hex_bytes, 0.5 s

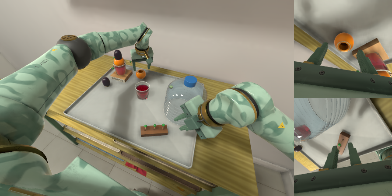R 119 372 216, -34 89 31, 50 45 -74, 26. L -32 399 603, -5 96 26, -98 0 -22, 74. Base. Head 26 48. Camera 491, 0 74 67, 100 0 0

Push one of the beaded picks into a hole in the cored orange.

6B46CC9F86368C05D4CA97F87FE8477EF7F283853D800800800800800
